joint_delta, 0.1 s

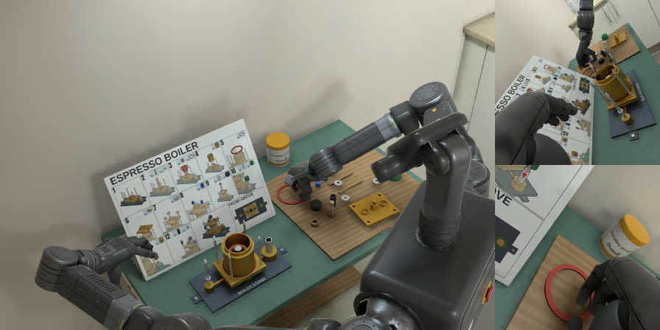R joints 84 62 -112 104 36 -58 94, 490 -365 38, -1 0 -100, 89 -45 -1, 6, tips 18 32 105, 18 62 107, 6 43 74, -10 40 66, -21 39 60. L joints 78 22 -45 30 103 -98 -88, 596 193 208, -4 -28 -96, 10 95 -28, 96, tips 15 12 123, 21 -106 124, 4 -106 125, -13 -107 122, -28 -104 102. Torso joints 291. Base. Camera -147 727 1281, 45 -60 -66, -83 -56 -6

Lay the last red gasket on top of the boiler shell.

R493492490491484510518502t500498500i500502501m500500501r500500501l500500501 L499501500504500500502500 B500500500
